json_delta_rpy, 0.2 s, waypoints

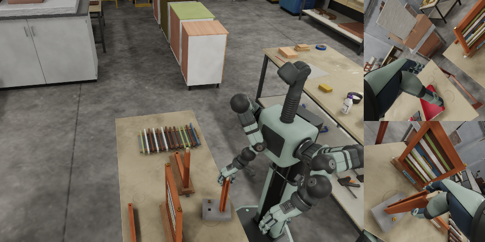R 373 -24 272, 0 0 -100, 93 -37 0, 42, tips 13 12 105, 20 66 105, 6 67 105, -9 34 55. L 540 382 575, -1 0 -100, -94 33 1, 81, tips 13 10 103, 18 -89 104, 3 -89 105, -11 -90 102. Base. Camera 1109 677 1422, -43 -67 -61, -85 53 2

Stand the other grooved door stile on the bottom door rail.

{"right": {"position": {"x": -0.4, "y": 0.1, "z": -0.3}, "rotation": {"roll": 0.0, "pitch": -0.1, "yaw": 0.0}, "thumb": {"thumb_x": 0.1, "thumb_y": 0.0, "thumb_z": 0.0}, "index": {"index_x": 0.0, "index_y": -0.1, "index_z": 0.0}, "middle": {"middle_x": 0.0, "middle_y": 0.1, "middle_z": 0.0}, "ring": {"ring_x": 0.0, "ring_y": 0.0, "ring_z": 0.1}}, "left": {"position": {"x": -0.6, "y": 0.1, "z": 0.4}}}
